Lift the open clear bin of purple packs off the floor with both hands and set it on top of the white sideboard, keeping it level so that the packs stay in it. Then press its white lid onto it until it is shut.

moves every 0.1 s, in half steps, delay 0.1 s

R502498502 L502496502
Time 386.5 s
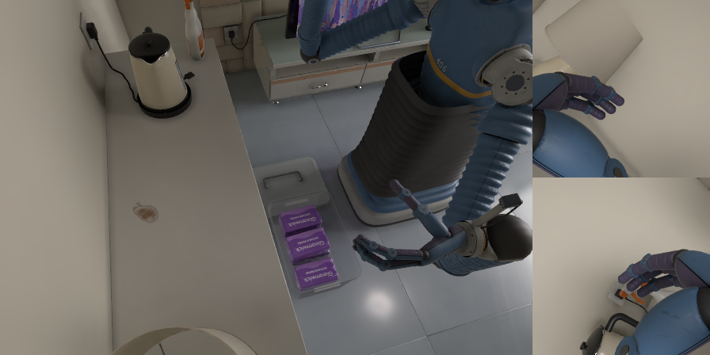C557 R499631514432489427426509567116t515473639i523611642m506611642r489611637e562748581 L559635318417493556556496583116t515527639i523389642m506389642r489389637e652750344

R498502500500500498500 L502502504
R491508493500498496500 L503512506500500498500
R482520482503496492500 L507528509501500494500
R473534473503494488500 L509544511503498490500
R468550462504494482500e506512487 L510564515503498488500
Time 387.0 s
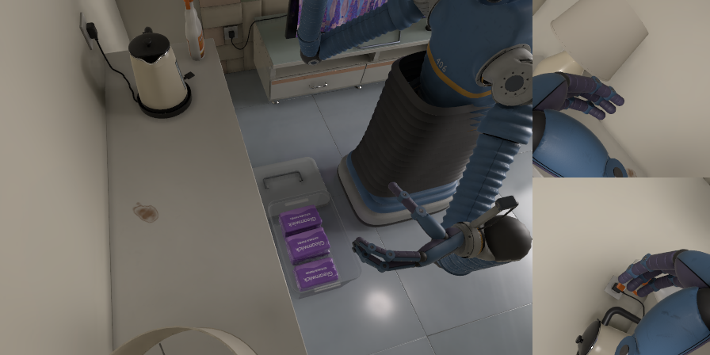C557 R496635510433493426425511566116t515473639i523611642m506611642r489611637e562749580 L559640319417495556556494583116t515527639i523389642m506389642r489389637e654752345

R467568454507492477500e508514485 L514580518504498486500
R474580449507492475500e512520481 L516588520504498484500
R484586448507494475500e518526480 L516590520504498484500
R498590449507494475500e522530480 L514592520504498482500
R508590453505494476500e526532481 L514592520506498483500
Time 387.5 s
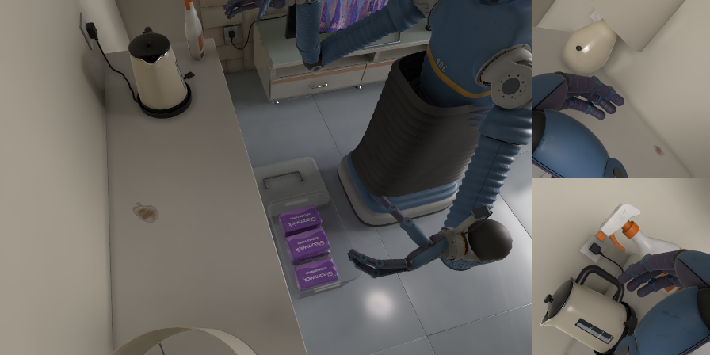C557 R489656497439511422425524562116t515473639i523611642m506611642r489611637e565753575 L563664324416504553552483584116t515527639i523389642m506389642r489389637e666764353

R516594453505496476500e532536482 L516590520504498484500
R521594456505496476500e534536482 L516590520504498484500
R529592459507496477500e536536484 L514590520504500482500
R531596461507498479500e540538485 L514592520504500482500
R533594462505498478500e544538487 L514590520504498484500
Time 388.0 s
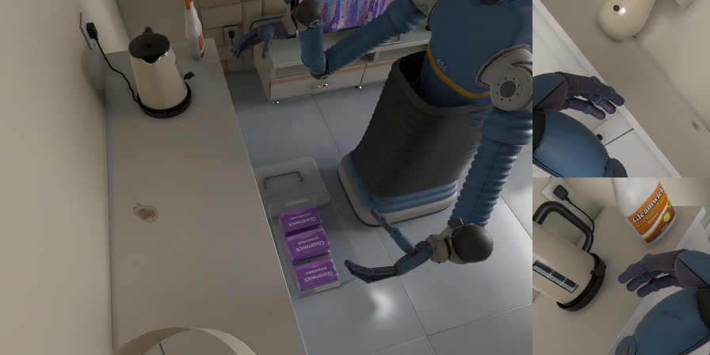C557 R495683484446527420429537561116t515473639i523611642m506611642r489611637e573762570 L566690328416514552547472583116t515527639i523389642m506389642r489389637e680774364

R534594464505498478500e546540487 L516590518506498485500
R538594468504498480500e549538492 L516588518506498483500
R540596468502498482500e555542494 L516590520504498482500
R540594468502498484500e559540495 L516590520504498484500
R542596471502498484500e561538497 L516590518504498484500
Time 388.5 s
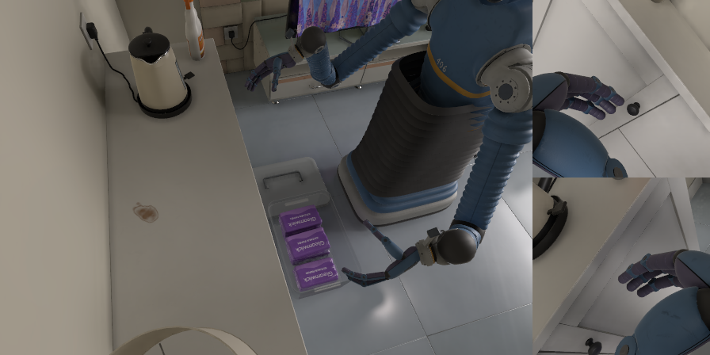C557 R505710474453539421436547561116t515473639i523611642m506611642r489612637e586773567 L570716333418524551540461583116t515527639i523389642m506389642r489389637e693781376

R543596473500498484500e564536501 L514590518504498482500
R543596473500498486500e568536504 L516590518506498483500
R543596475499498488500e570534506 L516590518506498485500
R545596477499498488500e570532508 L514590516504498484500
R547596479499498488500e572530508 L514592516504498484500
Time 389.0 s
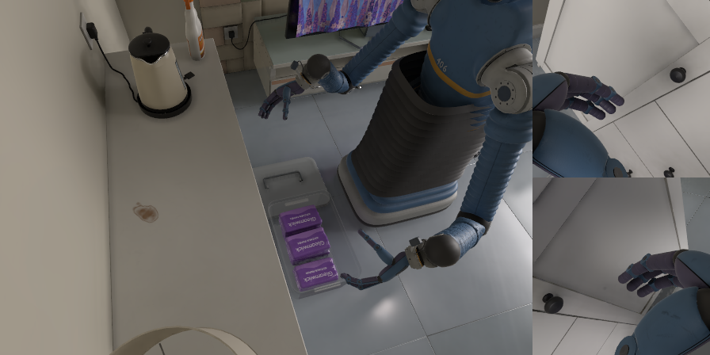C557 R517738467460545420442555560116t515473639i523611642m506611642r489611637e604782568 L574742337421533551532451581116t515527639i523389642m506389642r489388637e704786387

R549596478499498488500e572526508 L514590516504498484500
R549596480499498490500e573524511 L514590518506498485500
R549596480499500490500e573522513 L514590518506498485500
R553596480499500490500e571518510 L516590516504498484500
R553594480499500490500e569516510 L516590516504498484500
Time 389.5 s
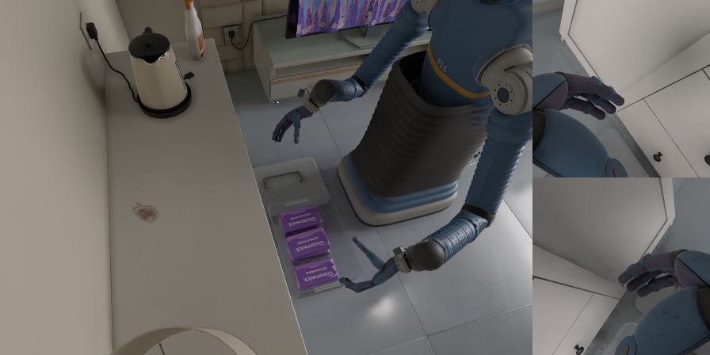C557 R530765460465548419447561559116t515473639i523611642m506611642r489612637e624789571 L578768341425542552523443579116t515527639i523389642m506389642r489388637e713788396

R555592478499500490500e568514508 L516592518504498484500
R555592478499498492500e566512506 L516590518504498484500
R555592478499498492500e564510505 L516588518504498486500
R553594478499500490500e560508505 L514590518504498486500
R549594480499500492500e554504504 L513592514503498488500
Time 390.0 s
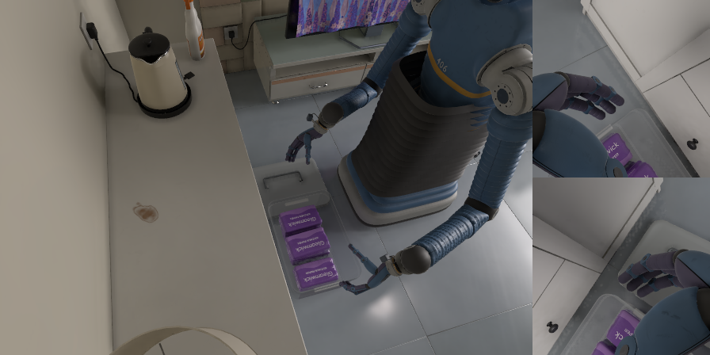C557 R546793454471550419452566558116t515473639i523611642m506611642r489611637e645793573 L583797346431550553513437577116t515527639i523389642m506389642r489388637e720789406

R542600483499500494500e550504506 L511592511501498490500
R534602488499500494500e542502505 L509594511501498492500
R527602491500500496500e534502504 L505592509501498494500e520494498
R519594494500500498500e524500503 L504582504e527488479
R513582495500500498500e516500500 L506570503500500498500e516494488
